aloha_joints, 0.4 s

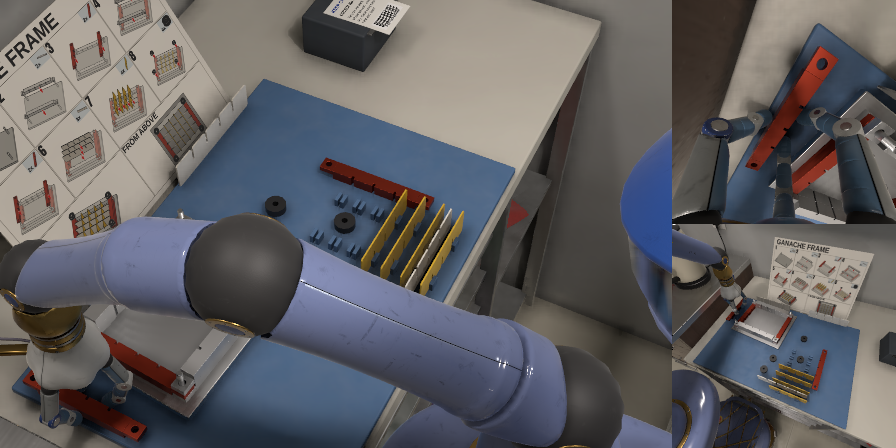R joints -30 49 -26 87 25 50 86, 578 118 828, 0 0 -100, 0 -100 0, 33, tips 0 -24 146, 21 12 147, -21 12 147. Torso joints 503. Base. Camera 6 505 1912, 31 -55 -78, -88 -48 -2
[-0.523, 0.851, -0.450, 1.513, 0.436, 0.874, 1.492, 0.23, 0.000, -0.024, 0.146, 0.021, 0.012, 0.147, -0.021, 0.012, 0.147, 0.503, 0.000, 0.000, 0.000]

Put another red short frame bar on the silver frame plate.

[-0.523, 0.850, -0.450, 1.514, 0.436, 0.874, 1.492, 0.01, 0.000, -0.009, 0.140, 0.004, 0.002, 0.138, -0.004, 0.002, 0.138, 0.503, 0.000, 0.000, 0.000]
